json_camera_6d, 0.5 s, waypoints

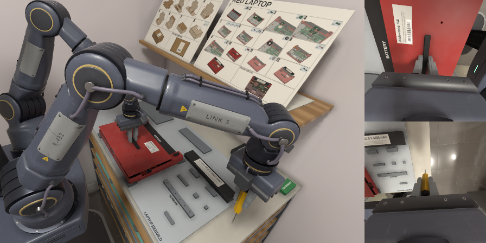R 148 192 493, -9 83 56, 58 50 -64, 16. L -211 73 851, -10 83 56, -81 26 -53, 13. Base. Camera 620, 10 -83 -55
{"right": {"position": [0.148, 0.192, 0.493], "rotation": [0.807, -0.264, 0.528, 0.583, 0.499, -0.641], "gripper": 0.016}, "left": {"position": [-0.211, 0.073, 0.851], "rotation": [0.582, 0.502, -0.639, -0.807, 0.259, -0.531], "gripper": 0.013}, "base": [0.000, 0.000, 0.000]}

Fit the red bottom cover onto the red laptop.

{"right": {"position": [0.148, 0.192, 0.493], "rotation": [0.807, -0.264, 0.528, 0.583, 0.499, -0.642], "gripper": 0.000}, "left": {"position": [-0.214, 0.083, 0.858], "rotation": [0.590, 0.490, -0.641, -0.802, 0.264, -0.537], "gripper": 0.000}, "base": [0.000, 0.000, 0.000]}
